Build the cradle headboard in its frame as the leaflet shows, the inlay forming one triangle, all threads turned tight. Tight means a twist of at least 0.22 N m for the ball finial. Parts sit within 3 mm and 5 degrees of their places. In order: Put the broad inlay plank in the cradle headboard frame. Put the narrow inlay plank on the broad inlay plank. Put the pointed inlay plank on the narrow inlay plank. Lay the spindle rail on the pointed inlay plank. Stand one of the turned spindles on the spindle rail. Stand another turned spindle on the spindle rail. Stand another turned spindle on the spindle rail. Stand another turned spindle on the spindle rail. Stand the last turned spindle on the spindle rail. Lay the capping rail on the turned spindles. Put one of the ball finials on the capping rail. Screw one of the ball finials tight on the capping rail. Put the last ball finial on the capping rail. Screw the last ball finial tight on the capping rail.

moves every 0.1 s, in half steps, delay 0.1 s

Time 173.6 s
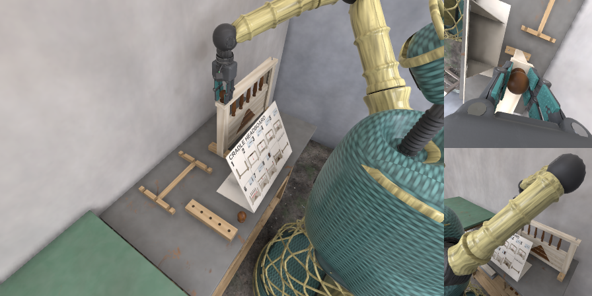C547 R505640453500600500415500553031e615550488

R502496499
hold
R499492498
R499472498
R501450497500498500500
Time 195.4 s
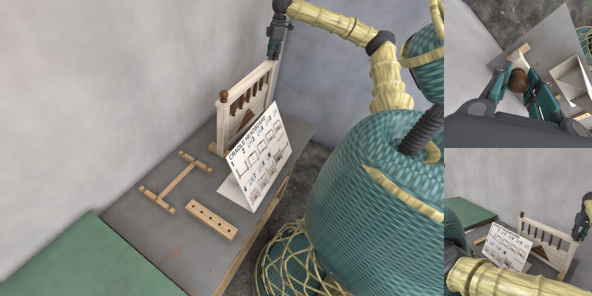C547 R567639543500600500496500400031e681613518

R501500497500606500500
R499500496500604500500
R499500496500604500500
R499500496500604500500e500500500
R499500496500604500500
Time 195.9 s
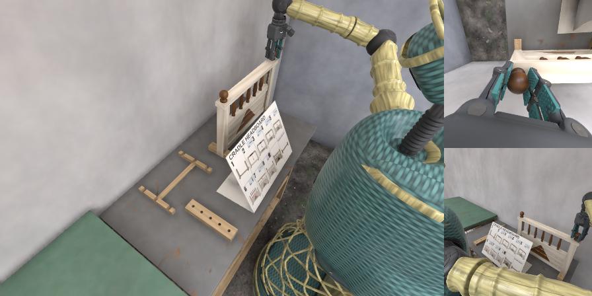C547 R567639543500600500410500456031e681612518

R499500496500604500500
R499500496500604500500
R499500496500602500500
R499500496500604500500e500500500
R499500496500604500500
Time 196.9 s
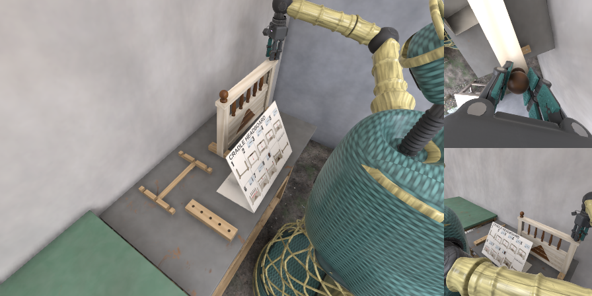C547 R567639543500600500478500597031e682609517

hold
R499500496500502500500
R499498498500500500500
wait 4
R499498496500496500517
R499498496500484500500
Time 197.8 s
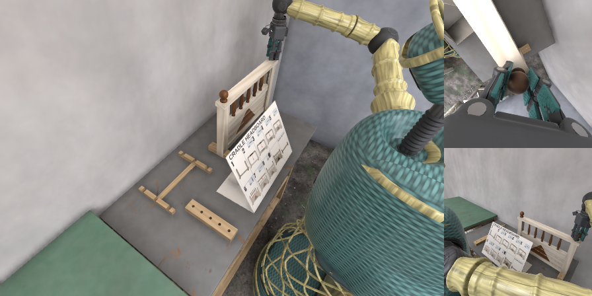C547 R567639543500600500484500599031e682610517

R498500497500450500500
R499500498500418500500
R499500498500402500500
R500498500500400500500e501510502
R499498498500400500500
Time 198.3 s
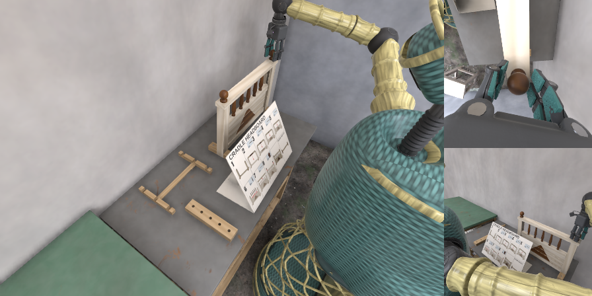C547 R567639542500600499428500570048e682611517

R499500498500400500500
R499498498500400500500
R501498497500400500500
R501498497500400500500e501510502
R499500498500400500500
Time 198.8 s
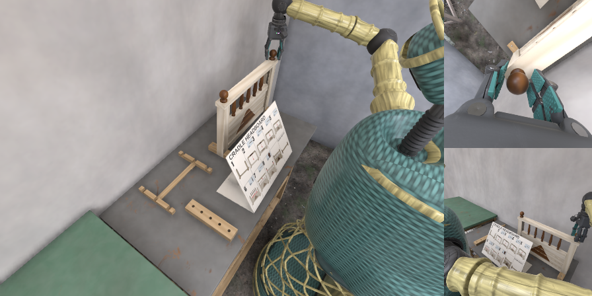C547 R567639542500600500402500482048e681612518

R499500498500400500500
R499498498500400500500
R499498498500400500500
R499498498500400500500e501510502
R500498500500400500500
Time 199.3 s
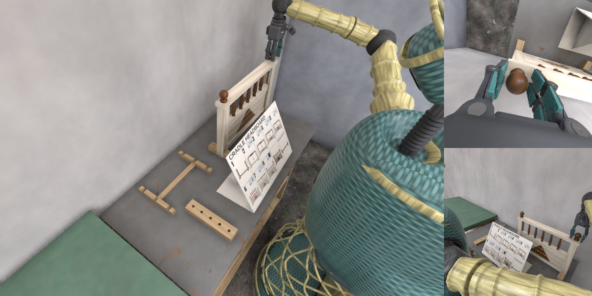C547 R567639542500600500458500409048e681613518

R500500500500400500500
R499498498500400500500
R498498497500400500500
R499500498500398500500e501510502
R499500498500400500500
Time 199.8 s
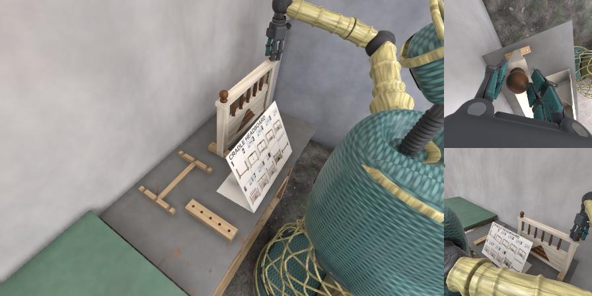C547 R567639542500600500549500413048e681614518

R502500499500400500500
R501498497500398500500
R499498498500400500500
R499500498500400500500e497508502
R499500498500400500500
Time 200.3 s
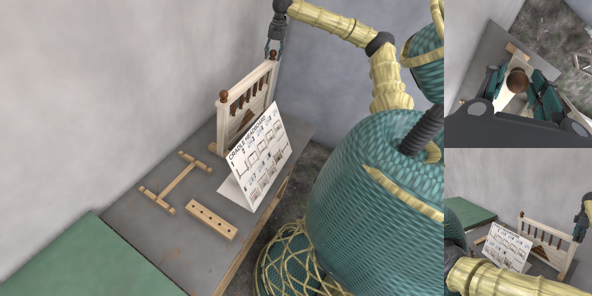C547 R567639542500600500599500490048e681615518

R499500498500400500500
R499498498500400500460
R499498498500426500460
R499498498500464500460
R498500497500516500490e498504501
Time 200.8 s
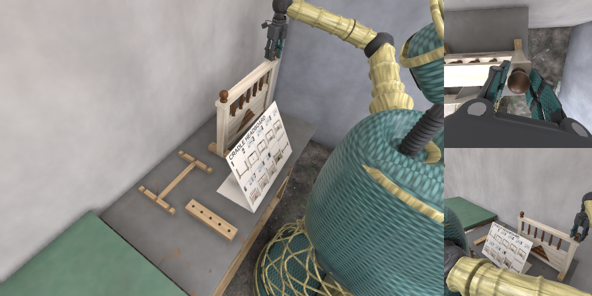C547 R567639543500600500578501562033e681616519

R498500497502568499490
R498500497500596500490
R499500498500604500500e500500500
R501500497500604500500
R501500497500604500500
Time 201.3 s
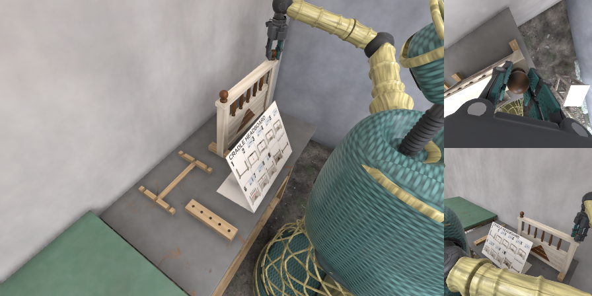C547 R567639543500600500600500500033e681616519

R501500497500604500500
R501500497500602500500
R501500497500602500500e500500500
R501500497500602500500
R501500497500604500500
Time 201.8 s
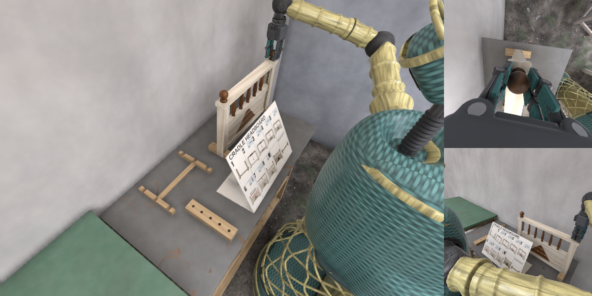C547 R567639543500600500557500418033e681614518

R501500497500604500500
R501500497500602500500e500500500
R501500497500602500500
R499500496500604500500
R501500494500602500500
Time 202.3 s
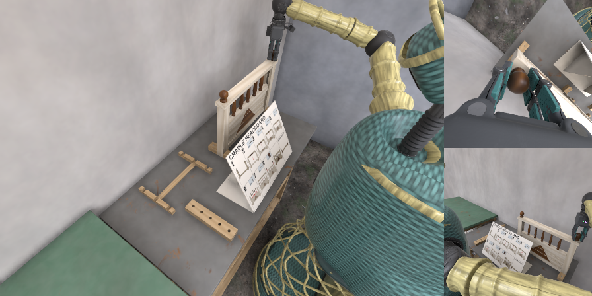C547 R567639543500600500464500407033e681613518

R501500494500602500500
R501500494500602500500e500500500
R501500494500602500500
R501500494500602500500
R501500494500602500500
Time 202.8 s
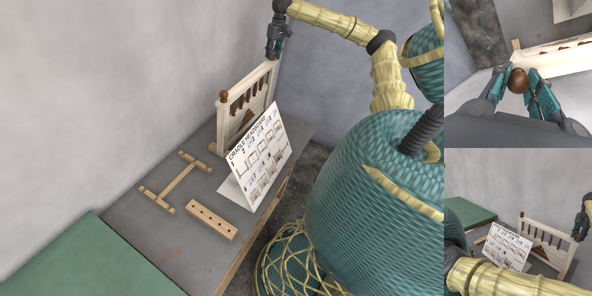C547 R567639543500600500403500476033e681612518

R499500496500604500500e500500500
R499500496500604500500
R498500494500602500500
R499500496500604500500
R499500496500604500500
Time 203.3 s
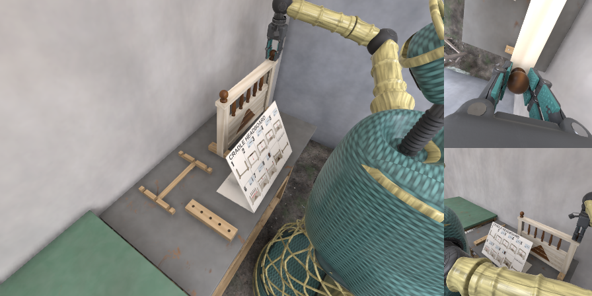C547 R567639543500600500425500566033e682610517

R499500496500602500500e500500500
R499500496500584500500
R499500496500542500500
hold
hold
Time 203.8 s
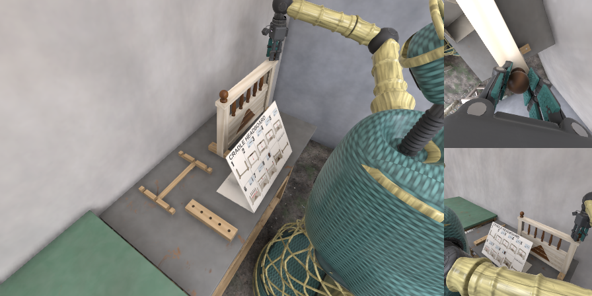C547 R567640543500600500483500599033e682610517

R499498498
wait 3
R498498497500494500515
R498498497500482500500
R499500496500450500500
R501500497500418500500
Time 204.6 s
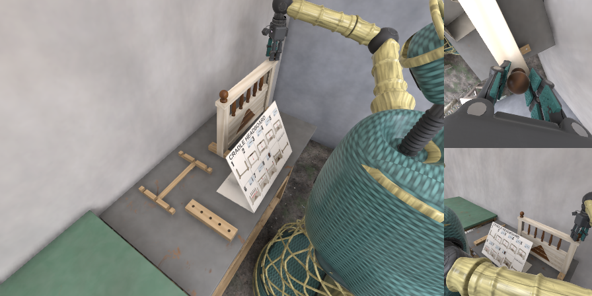C547 R567639543500600500472500596048e682610517

R499500498500402500500
R499498498500400500500e497508502
R499498498500400500500
R499500498500400500500
R499498498500400500500
